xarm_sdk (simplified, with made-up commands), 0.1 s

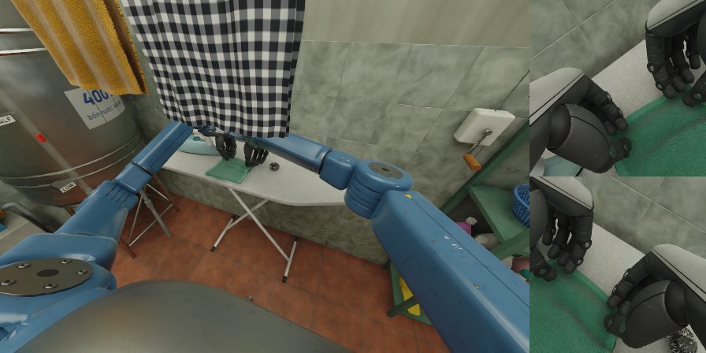R 802 391 905, -6 22 -97, 99 15 -2, 8, tips 22 52 175, 30 83 177, 6 81 177, -18 80 173, -39 83 155. L 812 518 904, -8 -17 -98, -98 22 4, 13, tips 22 -52 175, 30 -84 177, 6 -88 177, -18 -84 172, -39 -87 155. Camera 136 37 1460, 70 28 -66, 37 -93 0
right.set_servo_cartesian([802.3, 391.3, 904.9, -178.6, -12.8, 98.1])
right.set_gripper_position(53)
right.move_thumb(22.2, 52.0, 175.4)
right.move_index(30.0, 82.8, 177.2)
right.move_middle(5.9, 80.7, 176.8)
right.move_ring(-17.7, 79.9, 172.5)
right.move_little(-39.2, 82.8, 155.1)
left.set_servo_cartesian([811.6, 517.8, 904.3, 177.7, -10.3, -102.1])
left.set_gripper_position(83)
left.move_thumb(22.2, -51.6, 174.8)
left.move_index(29.8, -84.2, 176.9)
left.move_middle(6.1, -88.2, 176.7)
left.move_ring(-17.6, -83.7, 172.4)
left.move_little(-38.5, -87.4, 154.9)

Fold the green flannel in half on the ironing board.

right.set_servo_cartesian([819.9, 390.8, 903.1, -179.5, -13.0, 97.9])
right.set_gripper_position(0)
right.move_thumb(22.3, 58.9, 174.0)
right.move_index(30.0, 80.1, 176.6)
right.move_middle(5.9, 80.4, 176.5)
right.move_ring(-17.9, 79.5, 172.6)
right.move_little(-38.9, 80.7, 155.0)
left.set_servo_cartesian([816.1, 518.4, 902.5, 177.6, -10.3, -102.0])
left.set_gripper_position(52)
left.move_thumb(22.4, -54.8, 174.0)
left.move_index(29.8, -82.2, 176.7)
left.move_middle(6.0, -88.3, 176.9)
left.move_ring(-17.7, -83.7, 172.5)
left.move_little(-38.6, -87.3, 154.9)
